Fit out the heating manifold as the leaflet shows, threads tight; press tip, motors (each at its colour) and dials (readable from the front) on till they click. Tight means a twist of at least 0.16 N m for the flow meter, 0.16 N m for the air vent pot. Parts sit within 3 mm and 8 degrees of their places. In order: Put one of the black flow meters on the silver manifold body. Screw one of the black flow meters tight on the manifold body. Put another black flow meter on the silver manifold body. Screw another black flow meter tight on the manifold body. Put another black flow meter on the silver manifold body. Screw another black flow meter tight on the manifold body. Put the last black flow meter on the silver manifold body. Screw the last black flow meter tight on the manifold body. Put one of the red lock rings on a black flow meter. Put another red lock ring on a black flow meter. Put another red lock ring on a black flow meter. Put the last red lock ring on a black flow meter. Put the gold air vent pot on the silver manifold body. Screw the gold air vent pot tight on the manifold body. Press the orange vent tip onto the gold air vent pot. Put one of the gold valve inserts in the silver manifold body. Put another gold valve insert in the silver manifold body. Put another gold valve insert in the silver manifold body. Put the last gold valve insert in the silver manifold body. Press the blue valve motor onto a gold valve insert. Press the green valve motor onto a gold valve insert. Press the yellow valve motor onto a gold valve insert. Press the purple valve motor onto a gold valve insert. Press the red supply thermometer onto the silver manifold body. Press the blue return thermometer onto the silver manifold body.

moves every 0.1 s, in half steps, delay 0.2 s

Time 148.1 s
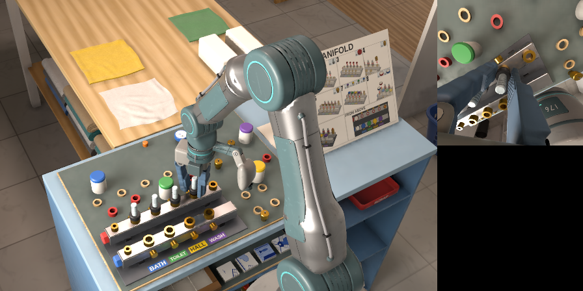C545 R498774483500600500595500469025e533637432

hold
R500502494500546500500
R498500488500594500500
R495500489500612500500
R493500491500612500500
R491500492500610500500
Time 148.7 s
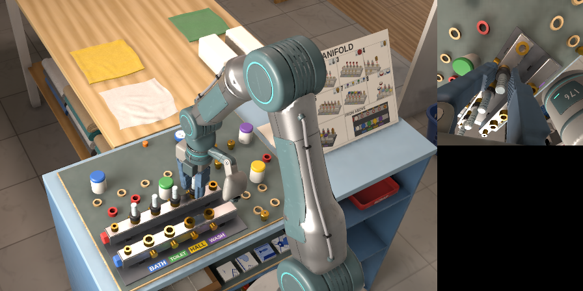C545 R497774481500600500564500423025e532637431

R491500495500610500500
R490500497500612500500
R490500501500612500500
R490500503500612502500
R491500505503612501500
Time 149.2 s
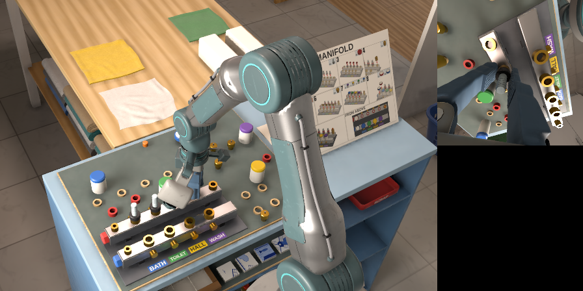C545 R495774481501600500475500403025e531637431

R494500509503610501500
R496500510503610500500
R498500511503612499500
R502500512503612499500
R504500511502612498500
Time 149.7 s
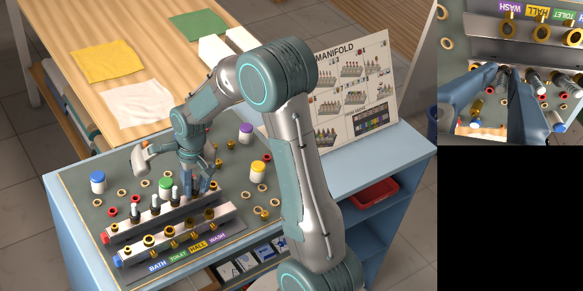C545 R492774483500600499401500483025e530638433

R507500512502612498500
R509500510501612498500
R511500508501610497500
R514500507500610497500
R515500504500610497500
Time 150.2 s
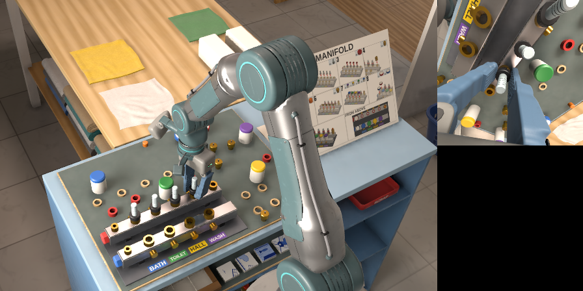C545 R493774486499600500437499577025e530639434

R515500501499610497500
R515500498499610498500
R516500497498610498500
R515500493497606496500
R512500493499586496500
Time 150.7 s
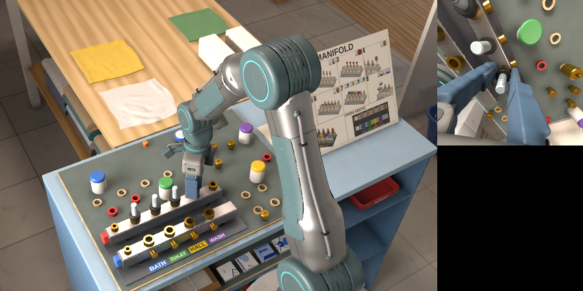C545 R496774487499600501526500597025e531638434

R510500494499560498514
R507500496499530498507
R504500498499508499500
hold
R501496498500496500500
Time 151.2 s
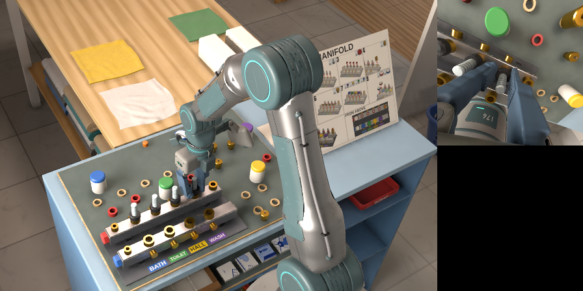C545 R498775486500600500575500566032e532638434

R500496500500484500500
R499498501500470500500
R497498503500464500500
R497498503500464500500
R498498501500464500500
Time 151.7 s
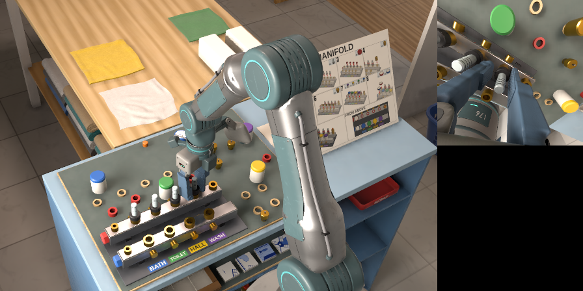C545 R498775487500600500564500577032e532638434

R498498501500460500500
R494498501501434502500
R489498501499406503500
R487498498498394501500
R487498495500390500500
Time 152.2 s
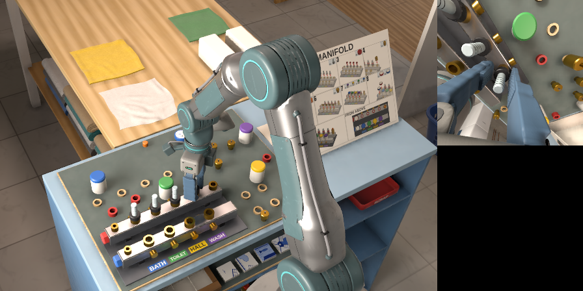C545 R496774488500600500519500598032e531639435

R487498492500390502500
R491496490499392502500
R493496489501392503500
R494498486500392503500
R497498485498392501500
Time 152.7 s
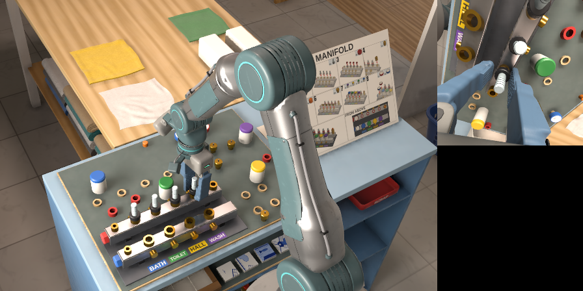C545 R492774486500600500419500558032e529639434

R500498485498392501500
R503498485500392500500
R506498486500392502500
R507498487498390502500
R512498488497390501500
